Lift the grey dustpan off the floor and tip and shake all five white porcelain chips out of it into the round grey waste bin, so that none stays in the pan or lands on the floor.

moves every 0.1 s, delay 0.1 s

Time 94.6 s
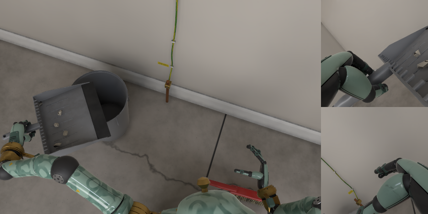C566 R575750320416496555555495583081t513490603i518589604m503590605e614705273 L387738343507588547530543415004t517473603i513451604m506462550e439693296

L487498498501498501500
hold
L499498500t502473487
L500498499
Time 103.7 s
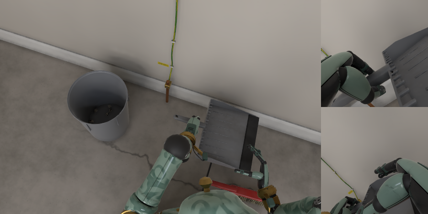C566 R575750320416496555555495583081t513490603i518589604m503590605e614705273 L541773361522587543481547414005t512473603i513451604m506461551e514694312

L534527496500501497500e503539507
L527523498e503534503
L519515498500502498500e502524501
L511508499e502515500
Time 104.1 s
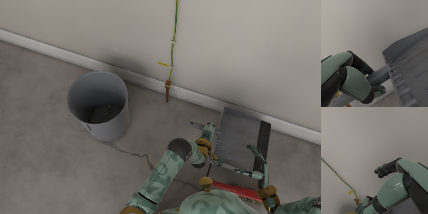C566 R575750320416496555555495583081t513490603i518589604m503590605e614705273 L556785359524587543481547414004t512473603i513451604m506461551e517710315

L504503500e500507500
Le499503501
hold
hold
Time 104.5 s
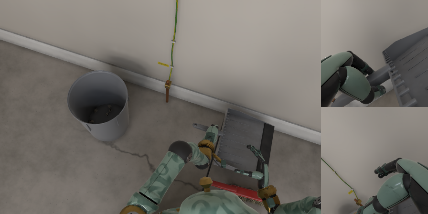C566 R575750320416496555555495583081t513490603i518589604m503590605e614705273 L559788358525587542480547414004t512473603i513451604m506461551e517713314

hold
hold
L499499500
L499499501t508472486i503515494
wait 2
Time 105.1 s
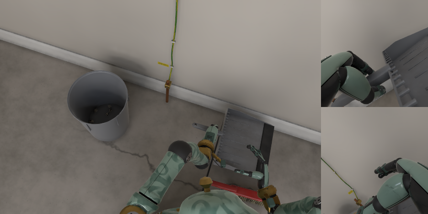C566 R575750320416496555555495583081t513490603i518589604m503590605e614705273 L558788359525587542480547414005t512473603i514451604m506461551e517713314

L501504498
L501511497500499500500e499514500
L501521497500499501500e498527500
L501530498500499501500e499535496
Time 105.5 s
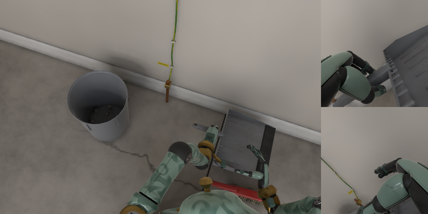C566 R575750320416496555555495583081t513490603i518589604m503590605e614705273 L559790358524587543480547414004t513473603i515451604m506461551e517716314

L501535499500500501500e499539492
L500535499e500539488
L500531499e499536486
L500526499500500499500
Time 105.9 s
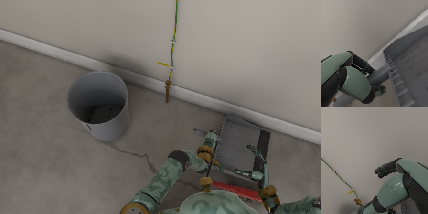C566 R575750320416496555555495583081t513490603i518589604m503590605e614705273 L559807358521588543479547414004t513473603i515451604m506461551e517735309

L499521500
L500516500t508472486i501516493
L500510499500500498500
L499505499
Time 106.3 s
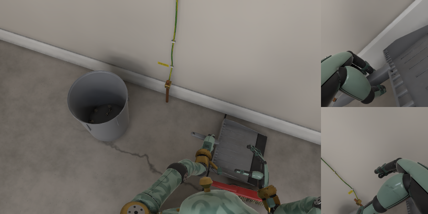C566 R575750320416496555555495583081t513490603i518589604m503590605e614705273 L559816358521588543479547414004t513473603i514451604m506461551e515746303

L499502500
Li502515494
hold
hold
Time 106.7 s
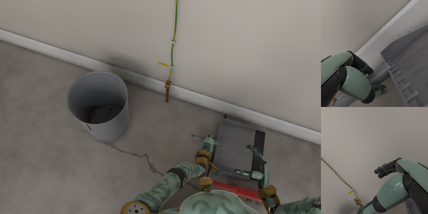C566 R575750320416496555555495583081t513490603i518589604m503590605e614705273 L559817358522587543479548414004t514473603i513451604m506461550e515747302

L500499500500500500500t504485494i502508497m500500501
Lt500501500i500501500
Lt500502500i500499500
Lt500502500i500498500
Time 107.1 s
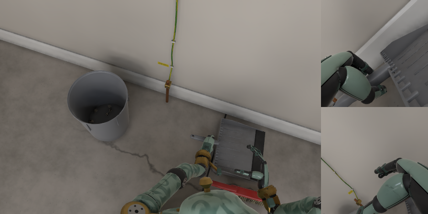C566 R575750320416496555555495583081t513490603i518589604m503590605e614705273 L559817358521587544479548415007t514475603i513450604m506461551e515747302

hold
hold
L499499499t500509501i500490501m500500502
L499498499t499518501i499483501m499501506
L499497499i499484501m499501508
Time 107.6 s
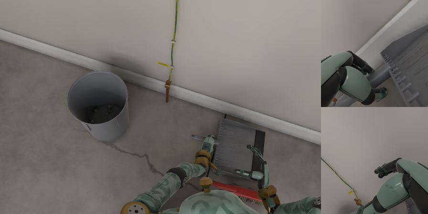C566 R575750320416496555555495583081t513490603i518589604m503590605e614705273 L559817358522587543479547414015t514480604i513444605m506461552e515747302

L499496498t499509500m499501511
L498493496i500496500m500500508
L497489494i500498500m500499508
L495481491t500502500i500497500m500500503
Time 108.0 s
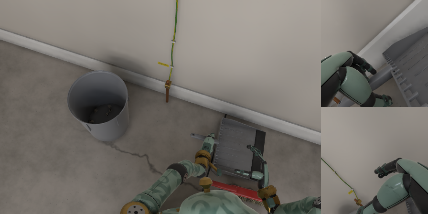C566 R575750320416496555555495583081t513490603i518589604m503590605e614705273 L558815356522588543479547414033t513492604i512430605m505463563e516743305

L493471488i500497500m500501499e498465521
L493462486t500506501i500494500e495460521
L495456486e496456516
L496457488t500506500i500493500e498459510
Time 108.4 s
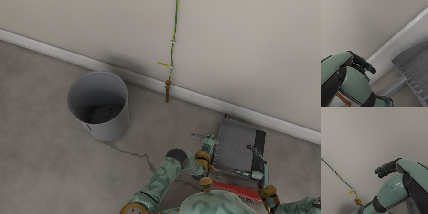C566 R575750320416495555555495583081t513490603i518589604m503590605e614705273 L556801351522588543479547414039t512496605i512426605m505463563e515729313

L496462492e496466507
L498470495t500503500i500496500
L499480497
L500489499
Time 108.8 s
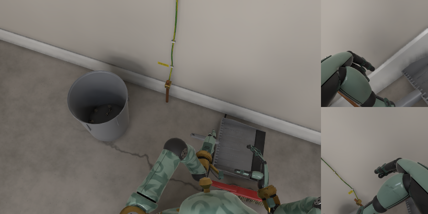C566 R575750320416495555555495583081t513490603i518589604m503590605e614705273 L555786348522588543479547414047t513501604i512420605m505464563e514713317

L500496500
hold
hold
hold
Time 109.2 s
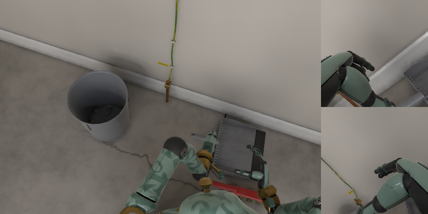C566 R575750320416496555555495583081t513490603i518589604m503590605e614705273 L555784348522588543479547414047t512502605i512419605m505464563e513710317

hold
hold
hold
hold
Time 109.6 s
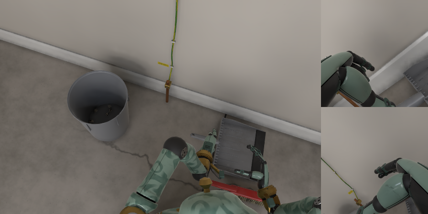C566 R575750320416496555555495583081t513490603i518589604m503590605e614705273 L555784348522588543479547414047t512502605i512419605m505464563e513710317

hold
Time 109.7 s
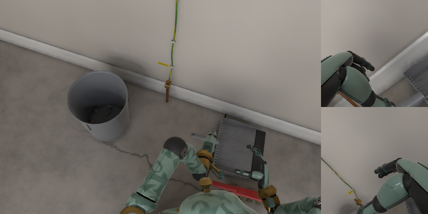C566 R575750320416496555555495583081t513490603i518589604m503590605e614705273 L555784348522588543479547414047t512502605i512419605m505464563e513710317

hold
hold
hold
hold
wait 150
done
